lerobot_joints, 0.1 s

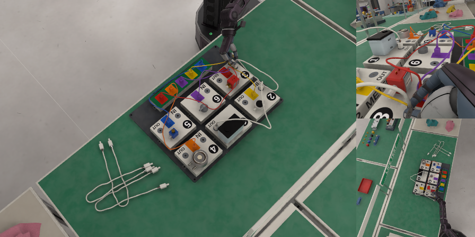R joints 35 34 97 57 2 -41 11, 299 -758 80, 70 -25 -67, -33 -94 0, 0, tips 13 33 103, 14 47 104, 6 36 59, -8 34 53, -18 33 48. Torso joints 735. Base. Camera 593 -1690 1486, -25 37 -90, 88 47 -5
{"j1.pos": 35.0, "j2.pos": 34.0, "j3.pos": 96.8, "j4.pos": 56.9, "j5.pos": 1.9, "j6.pos": -40.8, "j7.pos": 11.5, "grip.pos": 0, "thumb_x.pos": 13.2, "thumb_y.pos": 32.9, "thumb_z.pos": 103.3, "index_x.pos": 14.2, "index_y.pos": 46.9, "index_z.pos": 104.1, "middle_x.pos": 5.7, "middle_y.pos": 36.5, "middle_z.pos": 59.4, "ring_x.pos": -8.3, "ring_y.pos": 34.2, "ring_z.pos": 53.0, "little_x.pos": -17.8, "little_y.pos": 32.8, "little_z.pos": 48.0, "t1.pos": 734.8, "forward.pos": 0.0, "left.pos": 0.0, "turn_left.pos": 0.0}

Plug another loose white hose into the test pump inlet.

{"j1.pos": 34.5, "j2.pos": 33.9, "j3.pos": 97.0, "j4.pos": 55.8, "j5.pos": 2.4, "j6.pos": -39.9, "j7.pos": 11.2, "grip.pos": 0, "thumb_x.pos": 15.4, "thumb_y.pos": 56.4, "thumb_z.pos": 91.5, "index_x.pos": 18.2, "index_y.pos": 24.9, "index_z.pos": 93.1, "middle_x.pos": 5.7, "middle_y.pos": 36.5, "middle_z.pos": 57.3, "ring_x.pos": -8.3, "ring_y.pos": 34.2, "ring_z.pos": 51.4, "little_x.pos": -16.9, "little_y.pos": 33.8, "little_z.pos": 46.4, "t1.pos": 734.6, "forward.pos": 0.0, "left.pos": 0.0, "turn_left.pos": 0.0}
